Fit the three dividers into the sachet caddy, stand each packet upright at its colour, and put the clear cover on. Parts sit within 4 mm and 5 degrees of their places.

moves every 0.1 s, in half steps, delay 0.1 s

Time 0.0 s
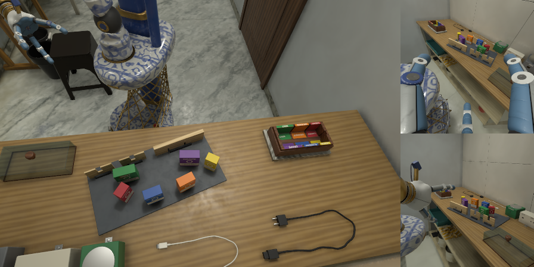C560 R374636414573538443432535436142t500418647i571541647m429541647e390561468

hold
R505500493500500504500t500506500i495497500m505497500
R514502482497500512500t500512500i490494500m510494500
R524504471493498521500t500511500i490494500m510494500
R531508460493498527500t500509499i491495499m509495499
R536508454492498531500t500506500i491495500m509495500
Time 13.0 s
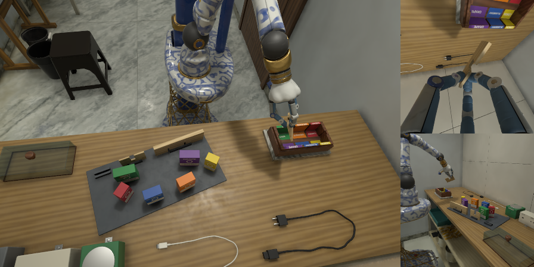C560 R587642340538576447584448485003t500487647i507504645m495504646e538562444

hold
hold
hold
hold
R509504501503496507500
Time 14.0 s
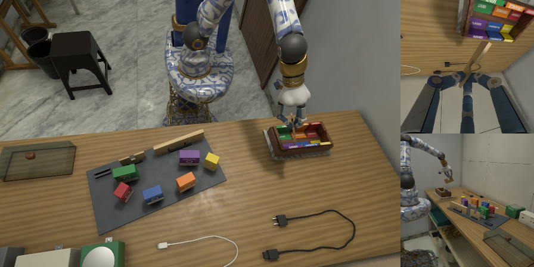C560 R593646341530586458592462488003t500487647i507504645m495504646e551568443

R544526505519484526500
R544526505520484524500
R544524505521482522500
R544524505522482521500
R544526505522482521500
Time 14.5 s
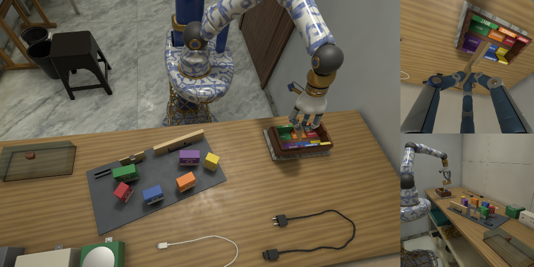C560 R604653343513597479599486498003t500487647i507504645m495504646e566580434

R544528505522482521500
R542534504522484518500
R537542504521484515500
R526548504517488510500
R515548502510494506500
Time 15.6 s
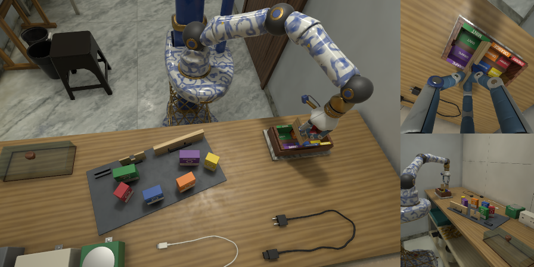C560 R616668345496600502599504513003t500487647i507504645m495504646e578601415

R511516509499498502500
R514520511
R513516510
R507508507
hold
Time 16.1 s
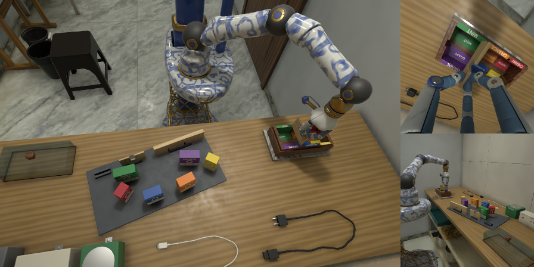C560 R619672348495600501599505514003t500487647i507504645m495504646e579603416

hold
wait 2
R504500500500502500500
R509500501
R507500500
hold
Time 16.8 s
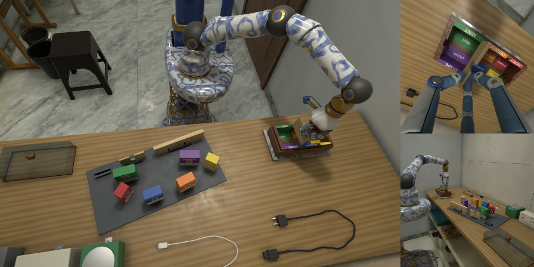C560 R620672348495600501599505513003t500487647i507504645m495504646e580604416

hold
Rt500509496m509492494
hold
R500498500
hold
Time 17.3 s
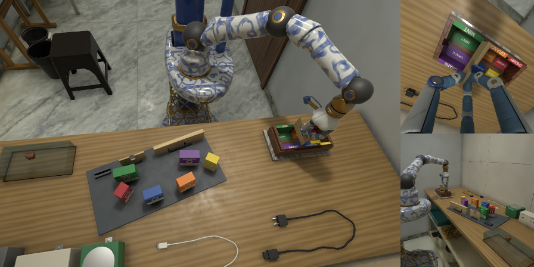C560 R620672348495600501599505513003t500487647i507504645m495504646e580604416

hold
R506500501502500501500
R511498502502498501500
R509498501502498501500
hold
hold
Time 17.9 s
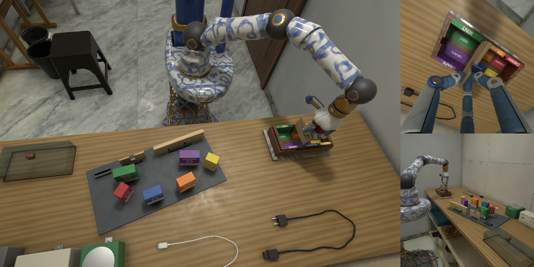C560 R622671348494600502599506514003t500487647i507504645m495504646e580605414

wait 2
R500502500
R500504500
R500506500499498502500
R499506502
R499504502500500500500
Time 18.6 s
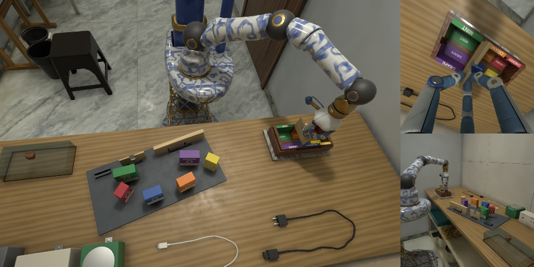C560 R622672348493600502599506515003t500487647i507504645m495504646e580606414

R500502500
R500502500
R500504500
R500504500
R500504500
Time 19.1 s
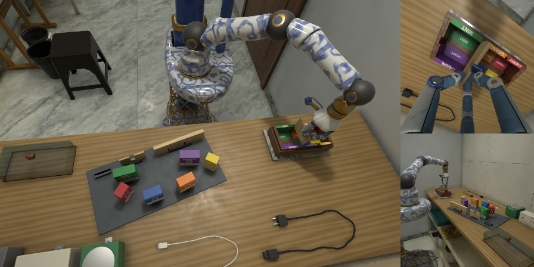C560 R622674348494600502599506514003t500487647i507504645m495504646e580606414

hold
R499504502
hold
hold
hold
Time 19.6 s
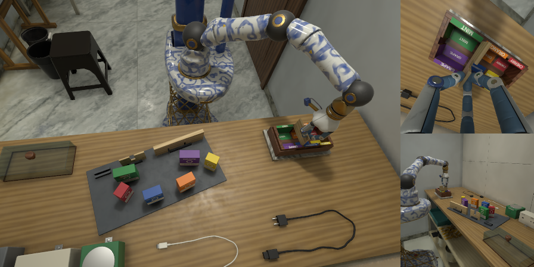C560 R622675348494600502599506514003t500487647i507504645m495504646e580606414

hold
R500508500498500499500
R498518499
R498524499
R498528499
R500528500
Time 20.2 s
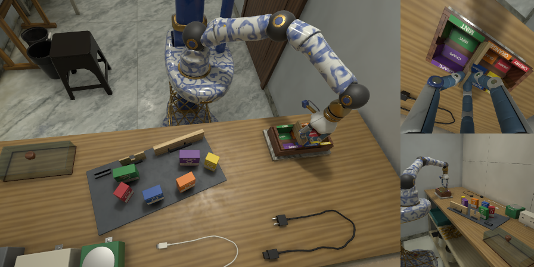C560 R622679348494600501599506514003t500487647i507504645m495504646e581608415

R500528500
R500526500
R500522500
R500512500498500499500
R500504500
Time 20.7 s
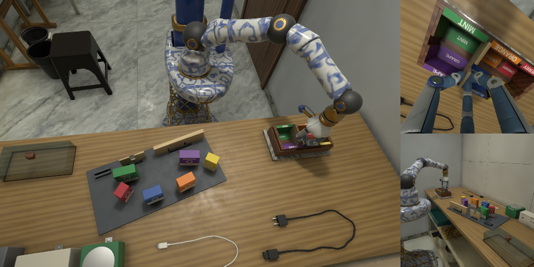C560 R622685348494600501599506514003t500487647i507504645m495504646e582610415

hold
hold
Rt500505498i496497498m505496497
Rt500500501i499500500m500500501
Rt500499500i501500500m499500500
Rt500499499i501501499m499501499
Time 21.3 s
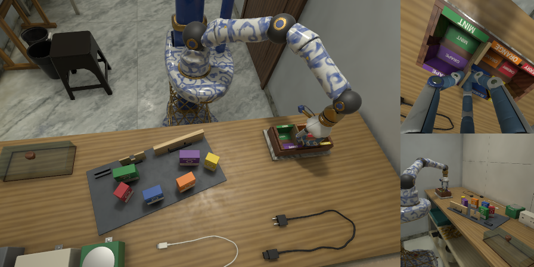C560 R622685348494600500599506514005t500485648i507505646m494504647e583610416

Rt500498499i502501499m498501499
Rt500498500i503501500m497501500
Rt500496500i505503501m492504500
Rt500498499i505503501
Rt500500499i504502501
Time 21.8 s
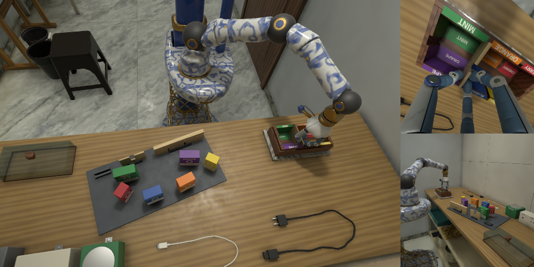C560 R622686348494600501599506514013t500481647i512507646m490506645e583610416

Rm493503502
R500488500t500501500m493503502
R501466498m492503503
R497446498i501500500
R491436499499502502500m500500501
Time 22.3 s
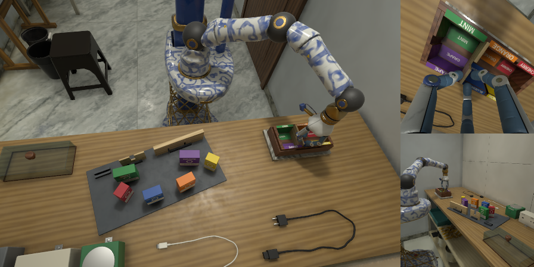C560 R622681348494600500599506514020t500482646i514508646m483510647e582609416

R475436499496506500500m502499500
R451442496490510496500
R431450493484514495500
R418462492482516496500e471430555
R423474493484516495500
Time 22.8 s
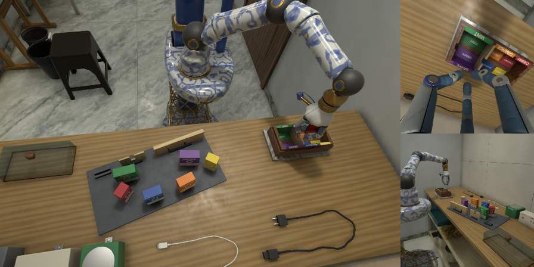C560 R610666347497600492600503506019t500482646i515508646m484509647e578597423

R438480495486512496500
R463488496491508499500
hold
hold
R500500500500500500500
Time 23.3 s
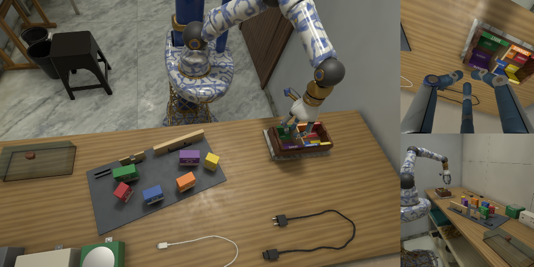C560 R599663345499599484600501497019t500482646i515508646m484509647e573587430

hold
hold
hold
Re486490492
Re478482486
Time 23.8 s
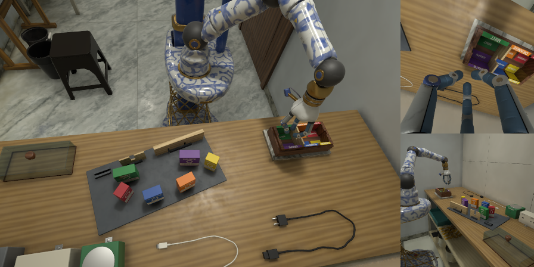C560 R599663345499599484600501497019t500482646i515508646m484509647e573587431

R485494498497502498500t500495500i505503500m496503499
R463488496492508498500
R438480495487514494500m496502500
R415472493482518491500
R402468492480518487500
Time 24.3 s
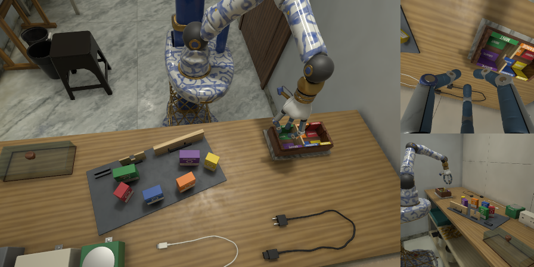C560 R590660344501597478600497491029t500478646i520511646m481511646e566580432

R399468490480520487500
R397468489481520489500
R399468490481520489500
R397470489481520489500
R397474489484520488500
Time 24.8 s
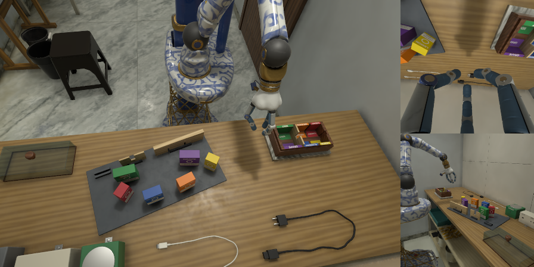C560 R563652341507591460595482475030t500477646i520511646m480511647e549567441

R397480489487520487500
R397486489491520488500
R394490489496522488500
R394494489498522487500
R394498489501522487500
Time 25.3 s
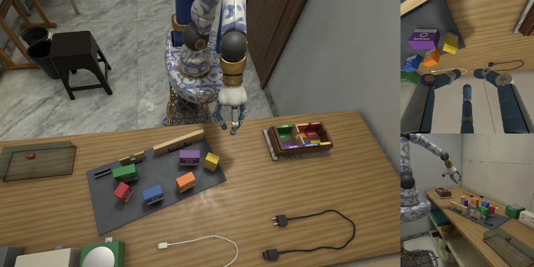C560 R533648338510586451585467459030t500477646i520511646m480511647e527559443

R395502488505520489500
R395508487509522489500
R394512489511522490500
R396516490514522492500
R399520490517522492500
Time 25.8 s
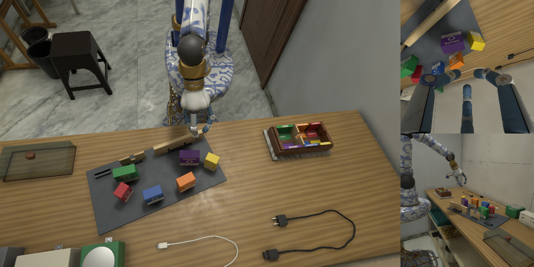C560 R508650336511589455573462443030t500477646i520511646m480511647e512558437

R397524489519524493500
R399528490521524496500
R400528491521524496500e423528458
R400528488521524496500e427532458
R399528490520524498500
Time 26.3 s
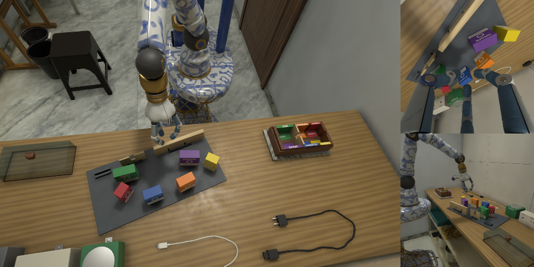C560 R481658333509595470556470423030t500477646i520511646m480511647e486563427

R401528489522524499500
R409534489520522498500
R422542490516518500500
R443550493511514502500
R469550497506508501500
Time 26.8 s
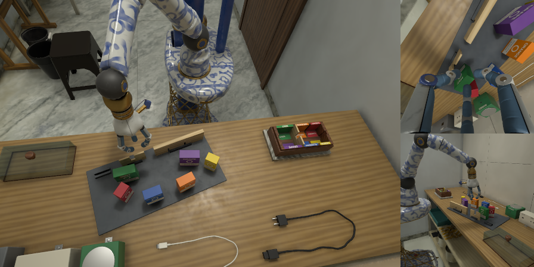C560 R457668331506599486540484410030t500477646i520511646m480511647e471573415

R487538499
R496518500
R503504499
hold
hold
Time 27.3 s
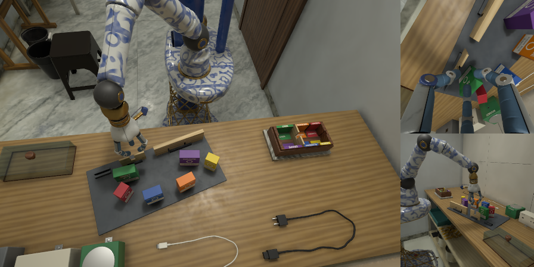C560 R454674331505599487538486409030t500477646i520511646m480511647e467577411

hold
R506516501
R511534505502500501500
R510542504
R502540501
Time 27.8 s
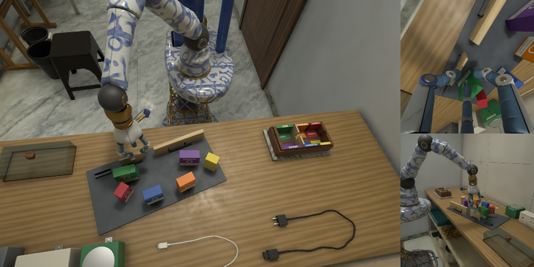C560 R456679332505599488538487408030t500477646i520511646m480511647e467578410

R500540500
R502540501
R500536500
R500532500
R500520500
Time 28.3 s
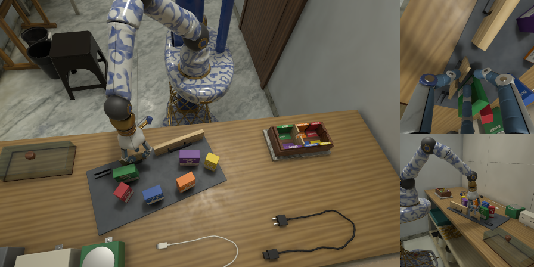C560 R456689332505599488538487408030t500477646i520511646m480511647e465582407

hold
hold
Rt500502500i498499500m503499500
Rt500505500i496498500m504498500
Ri496498500m505497500
Rt500505500i496498500m505497500
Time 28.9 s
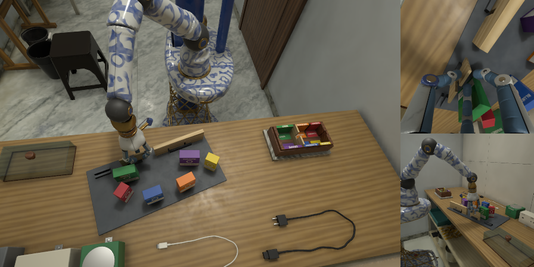C560 R456691332505599488538487408022t500481646i517510647m483510647e465582406

Rt500505500i496498500m505497500
Rt500505500i496498500m505497500
Rt500505500i496497500m505497500
Rt500505500i496497500m505497500
Rt500499500i495497500m505497500
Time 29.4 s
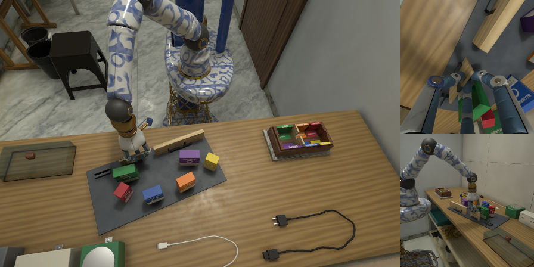C560 R456691332505599488538487408011t500487647i512507647m489507647e465582406

Ri495497499m506496499
Rt500499499i494496499m506496498
Ri495497499
Rt500502499m502498499
Rt500505498i495497497m506496497
Rt500509496i492495494m510494493
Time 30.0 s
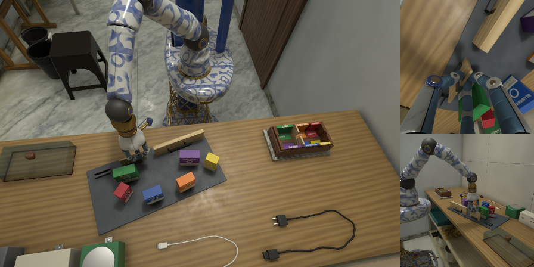C560 R456691332505599488538487408005t500485647i507505647m494504648e465582406

Rt500510495i489493492m513492491
Rm512493492
hold
hold
R500476500e500492512
R500450500e506482520
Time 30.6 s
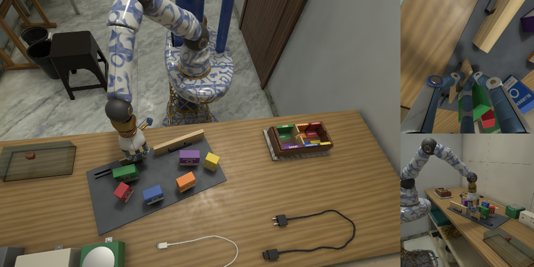C560 R456691332505599488538487408003t500486646i507504646m495504647e465582406

R500436500e511478523
R500434500i490494494
R500434500
R500434500
R503432499
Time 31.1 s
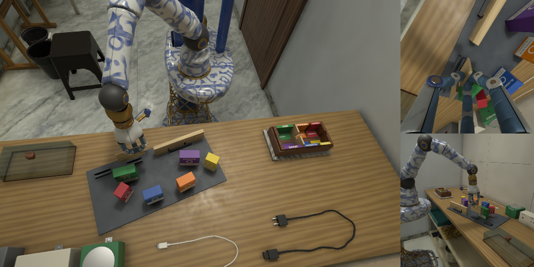C560 R456674332505599488538487408003t500486646i507504646m495504647e469576412

R506432501500498500500
R526436504496494500500
R551442505491488499500
R574456510487484499500
R583474511484482500500
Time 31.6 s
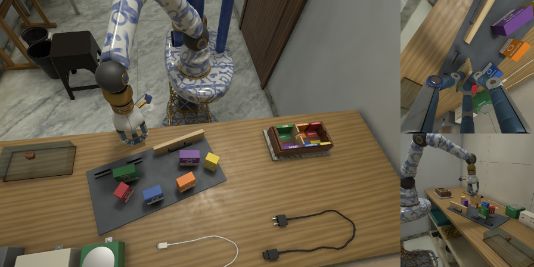C560 R463657333506598483543483412003t500486646i507504646m495504647e477568420

R570486508487484499500
R551492505491488499500
R525496501
R508498502
hold
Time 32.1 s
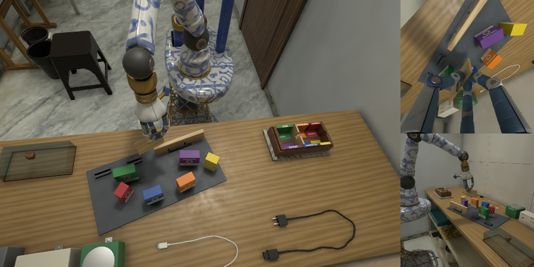C560 R477654334508597475552475418003t500486646i507504646m495504647e484564424

hold
R527494502496494500500
R555490506488488500500e528484524
R583486511485484502500e546478535
R596482512482480503500
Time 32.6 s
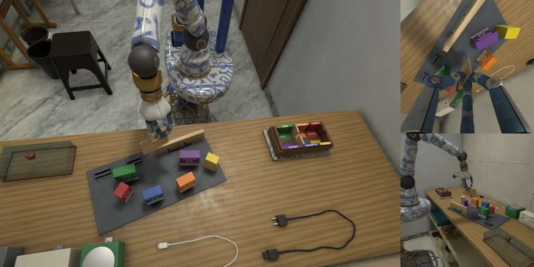C560 R483653334509596472555472422003t500486646i507504646m495504647e487563427

R603480511480478502500
R605480513480478502500
R604484514481478505500
R607488514482478506500
R607488514485480505500
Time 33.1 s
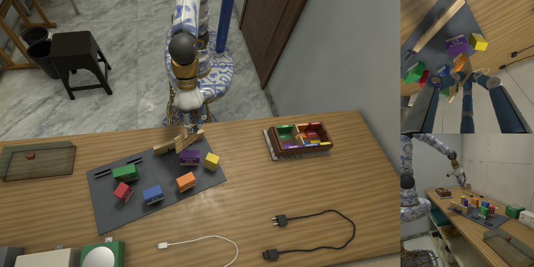C560 R509648337512590458570462439002t500486646i507504646m495504647e511558437

R604488514487480506500
R606492515489480507500e560510536
R609496517493480507500e551512531
R606498518498480508500e544512524
R605500520499480509500e540514520
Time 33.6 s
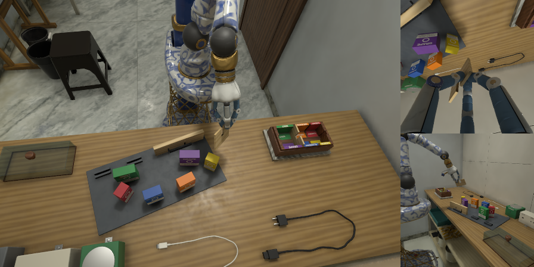C560 R540646341514586451583462458002t500486646i507504646m495504647e535561448

R605504520502480508500e541514513
R604508521504480509500
R602512520508480510500
R603514523511482509500
R603516523514482508500
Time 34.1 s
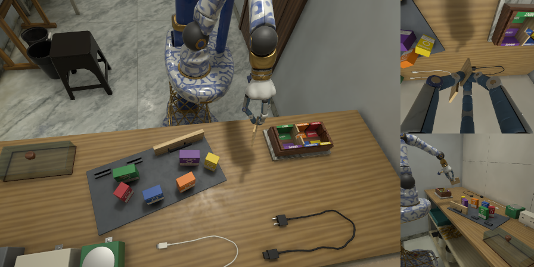C560 R565647346514588455591471471002t500486646i507504646m495504647e545565450

R603516523515480509500
R603518523517480510500e560536483
R603520523516480508500e561540481
R602520525516480508500e554540477
R600518524517480506500
